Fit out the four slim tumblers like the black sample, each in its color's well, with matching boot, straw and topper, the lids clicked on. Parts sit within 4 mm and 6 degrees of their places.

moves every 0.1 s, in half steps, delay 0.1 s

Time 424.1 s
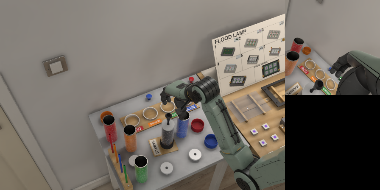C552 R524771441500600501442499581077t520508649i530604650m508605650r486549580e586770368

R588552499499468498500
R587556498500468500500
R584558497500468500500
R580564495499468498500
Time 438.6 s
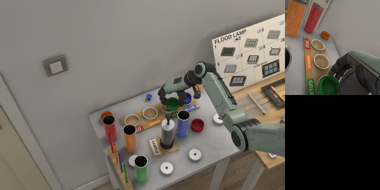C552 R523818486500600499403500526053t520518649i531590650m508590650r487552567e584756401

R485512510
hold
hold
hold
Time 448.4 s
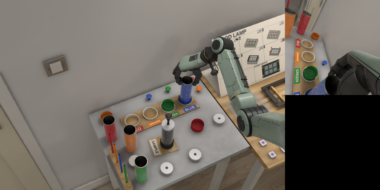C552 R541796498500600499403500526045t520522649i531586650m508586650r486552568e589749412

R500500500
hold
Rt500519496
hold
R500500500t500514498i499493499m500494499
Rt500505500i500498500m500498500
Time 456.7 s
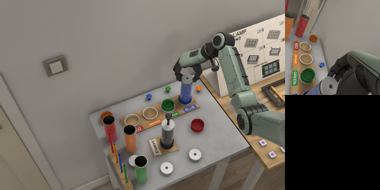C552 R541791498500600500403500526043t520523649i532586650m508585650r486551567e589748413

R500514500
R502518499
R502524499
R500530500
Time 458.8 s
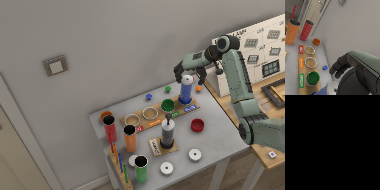C552 R543785487499600501403499526074t519509649i531602650m508602650r487549575e591755404

R526578433499488498500r500500502
R524590440497486500500
R521592443497486500500
R520590444499486498500
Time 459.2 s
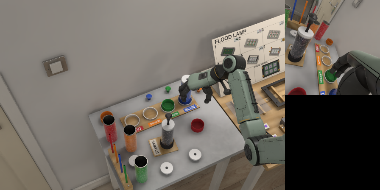C552 R549800472499600501402499518078t519508648i530605650m508604650r487548579e595764389

R516584449500488500500
R510566464500492500500
R505546481
R504524492
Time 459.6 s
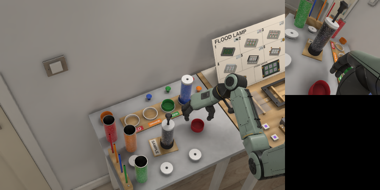C552 R552817461499600500400499509078t519508649i530605650m508604650r487548580e598768379

hold
hold
hold
R500506500t500504500i500497500m500496500
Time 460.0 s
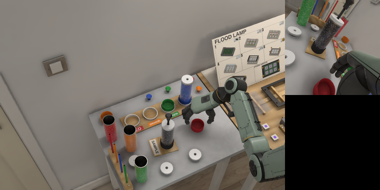C552 R553821460500600500400500509078t519508649i530605650m508604650r487548580e598769378

R500516500t500506500i500496500m500495500
R500522500i500496500m500495500
R500524500t500505500i500495500m500495500
R500522500500498500500t500505500i500495500m500495500
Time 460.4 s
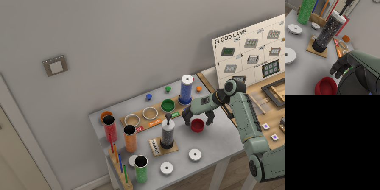C552 R553824460500600500400500509068t520513649i530601650m508600650r487548580e598769378

R500516500i500495500m500495500
Rt500504500i500495500m500495500
Rt500504500i500495500m500495500
R499500498t500504500i500495500m500495500
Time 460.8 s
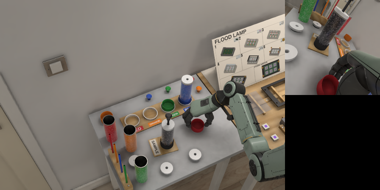C552 R553827460500600500400500508057t520518649i530594650m508593650r487548580e598769378

Rt500499500i500495500m500499500
R500500500t500504500i500499500m500498500
Rt501510499i500497499m500497499r500500497
R500498500t501515498i500496499m500494498r500500496
R496486501t501513498i500495499
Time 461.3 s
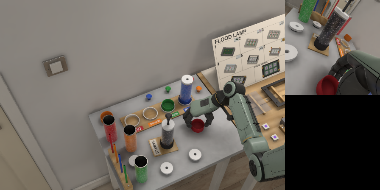C552 R553827460500600500400500508054t520518649i531592650m508591650r487548579e598769378

R484472502t500513498i499493499m500492498r500500496
R455470507
R427472514r500500497
R409472520r500501497
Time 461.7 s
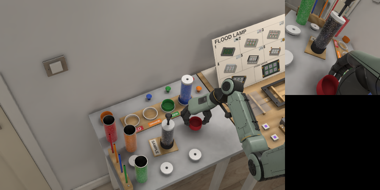C552 R548822461500600500400500508053t520520648i531592650m508591650r487548574e596768379

R403472523
R403470525t501513499r500501497
R405468529
R407468530r500501497
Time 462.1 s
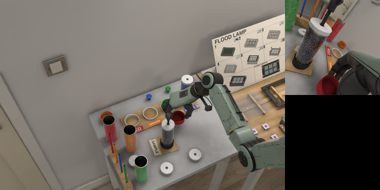C552 R527816466500600500400500508053t520520648i531592650m508591650r487549571e588764388

R405468531
R403476525
R401488517r499501499
R401504504
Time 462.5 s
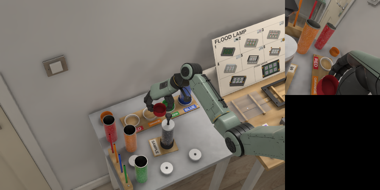C552 R506810472500600499400500508053t520519649i531592650m508591650r487550568e576756398

R401518491
R408532480
R420536476
R445534482
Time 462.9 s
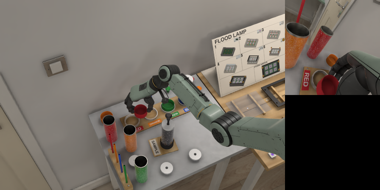C552 R485814470501600499400501508053t520519649i531592650m508591650r486551567e564747403

R471528489
R491516495
R499504498
hold
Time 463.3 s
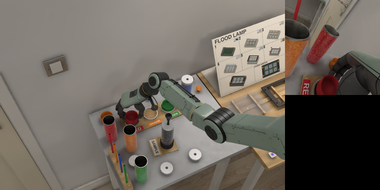C552 R476819468500600500400500508053t520519649i531592650m508591650r486551567e559744404

hold
R503510500
R504516502
R503516500
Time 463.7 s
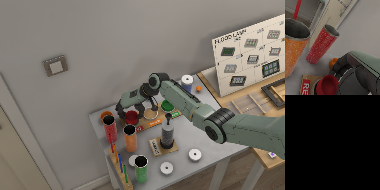C552 R477820468500600500400500508053t520519649i531592650m508591650r486551567e559744404

R500514500
R500514500
R500512500
R500510500
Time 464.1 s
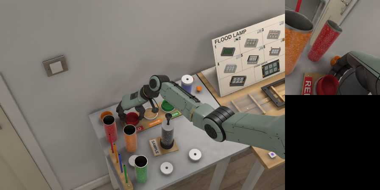C552 R477824468500600500400500508053t520519649i531592650m508591650r486551567e558743405

R500506500
hold
hold
Rt500507499i500497500m500497499
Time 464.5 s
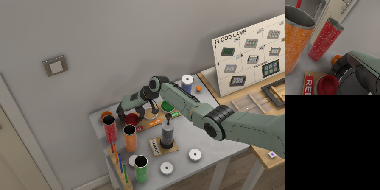C552 R477825468500600500400500508053t520519649i531592650m508591650r486551567e558742405

Rt501500500i500499500m500499500
Rt500499500i500501500m500501500
hold
Rt500499500i500501500m500501500
Rt500499500i500501500m500501500
Rt500495500i500505500m500506500r500500501
Rt500493500i500509500m500510500r500498506
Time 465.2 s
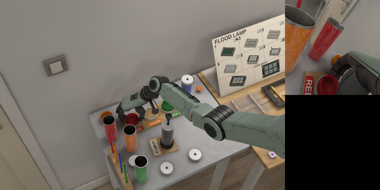C552 R477825468500600500400500508057t520517649i531594650m508593650r486551567e558742405

Rt500491500i500511500m500511500r501497508
Ri500507500r501497508
Rr500499506
Rr500500504
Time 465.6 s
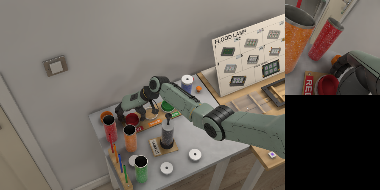C552 R477825468500600500400500508076t520509649i531604650m508604650r487548575e558742405

Rr500501503
hold
R500486500r500500501
R500462500500502500500
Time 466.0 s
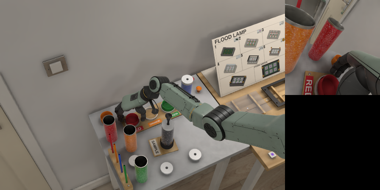C552 R477825468500600500400500508078t520507649i531605650m508605650r487549579e558742405

R488440501500506500500
R472428504500512500500
R456420509500518500500
R450418511499522498500
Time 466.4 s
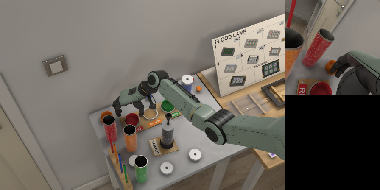C552 R474813468499600500401499513078t520507649i531605650m508605650r487548580e558745403

R447422511499522498500
R447430511500522500500
R442450510500520500500
R431478509500518500500
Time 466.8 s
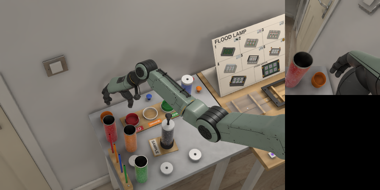C552 R463796471500600500405500530078t520507649i531605650m508605650r487548580e551739403

R431500506500516500500
R441512503501512502500
R464514503
R487508500503502500500
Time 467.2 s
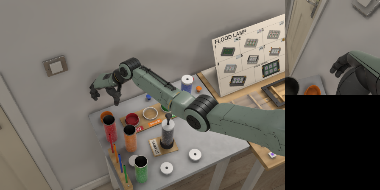C552 R448795472500600499409500541078t520507649i531605650m508605650r487548580e540726406

R500502500
R502500499501500502500
R500500500
hold
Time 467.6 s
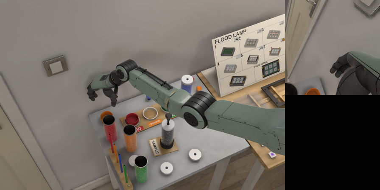C552 R447795472500600500409500542078t520507649i531605650m508605650r487548580e539724406

R500504500
R501514502e500512500
R501528502e500530500
R500542500e500540500
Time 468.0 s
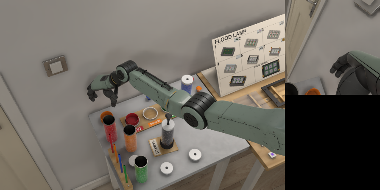C552 R446797472499600500409499542078t520507649i531605650m508605650r487548580e539725406

R500552500e498536501
R500546500e498534501
R500538500e500536500
R500534500e500538500
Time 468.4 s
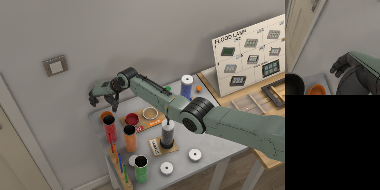C552 R447807472500600500409500542078t520507649i531605650m508605650r487548580e538733407

R500538500e500540500
R500540500e500542500
R500542500e500542500
R500534500e502544499
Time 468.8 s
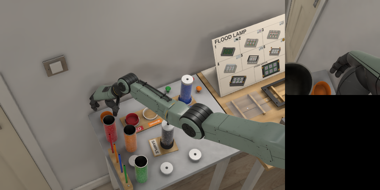C552 R446816472500600500409499542078t520507649i531605650m508605650r487548580e538742407

R500520500e503540498
hold
hold
hold
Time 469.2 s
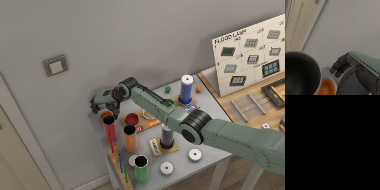C552 R446821472499600500409499542078t520507649i531605650m508605650r487548580e539750406

R502500499
hold
R500504500t500503500i500497500m500497500
R500510500t500505500i500495500m500495500
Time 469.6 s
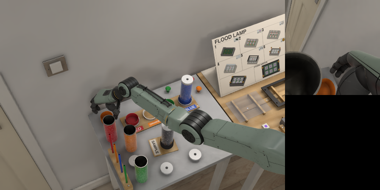C552 R447821472500600500409499542078t520507649i531605650m508605650r487548580e539750406

R500518500i500495500m500495500
R500524500t500504500i500495500m500495500
R500524500t500504500i500495500m500495500
R502520499t499504500i500495500m500495500
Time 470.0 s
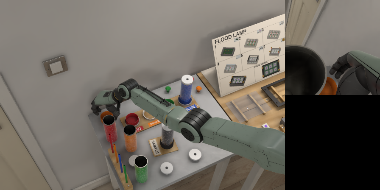C552 R446824472500600500409500542068t520512649i531599650m508599650r487548580e538748407

R501512502t499504500i500495500m500495500
Rt500504500i500495500m500495500
Rt500504500i500495500m500495500
R502500499t500504500i500495500m500495500
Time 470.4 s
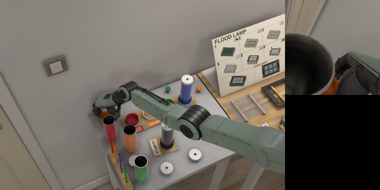C552 R447827472500600500409499542057t519517649i531593650m508593650r487548580e537745408

Rt500499500i500499500m500499500
Rt500505499i500499499m500498499r500500499
Rt501511499i499497500m500497499r500500497
Rt501514498i499495499m500495498r500500496
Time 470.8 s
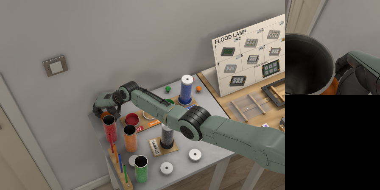C552 R447827472500600500409499542055t519517649i531591650m508591650r487548580e537746408

Rm500494499
R500492500t501513498i500492499m500492498r500500497
R506472501r500500497
R513458500500498500500r500500497
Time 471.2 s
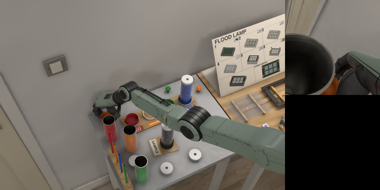C552 R447827472500600500409499542053t520519648i531591650m508591650r487548576e538747408

R526454500i499493499r500501497
R534454501500496500500r500501497
R538456500499494498500
R552454502497494500500r500501497
